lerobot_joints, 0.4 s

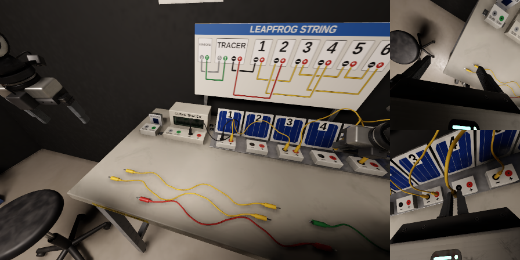R joints 90 94 -93 112 65 -56 46, 453 -482 123, 60 -16 -78, -31 -95 -5, 11. L joints 120 70 -105 96 95 -89 25, 470 390 219, 26 0 -97, 0 -100 0, 110. Torso joints 427. Base. Head 0 37. Camera 127 0 434, 80 0 -60, 0 -100 0
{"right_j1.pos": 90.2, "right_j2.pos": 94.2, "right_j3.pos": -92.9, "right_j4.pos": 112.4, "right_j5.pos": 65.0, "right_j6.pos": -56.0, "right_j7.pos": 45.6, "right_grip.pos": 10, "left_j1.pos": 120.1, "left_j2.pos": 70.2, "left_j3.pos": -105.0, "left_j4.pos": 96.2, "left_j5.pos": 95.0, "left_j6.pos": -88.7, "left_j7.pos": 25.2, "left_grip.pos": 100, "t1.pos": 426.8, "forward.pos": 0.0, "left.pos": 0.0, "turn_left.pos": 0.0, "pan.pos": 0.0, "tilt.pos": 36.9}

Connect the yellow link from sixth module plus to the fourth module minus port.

{"right_j1.pos": 86.8, "right_j2.pos": 90.2, "right_j3.pos": -95.2, "right_j4.pos": 106.0, "right_j5.pos": 57.5, "right_j6.pos": -45.9, "right_j7.pos": 45.1, "right_grip.pos": 0, "left_j1.pos": 120.1, "left_j2.pos": 70.2, "left_j3.pos": -105.0, "left_j4.pos": 96.3, "left_j5.pos": 95.0, "left_j6.pos": -88.8, "left_j7.pos": 25.2, "left_grip.pos": 100, "t1.pos": 426.7, "forward.pos": 0.0, "left.pos": 0.0, "turn_left.pos": 0.0, "pan.pos": 0.0, "tilt.pos": 36.9}
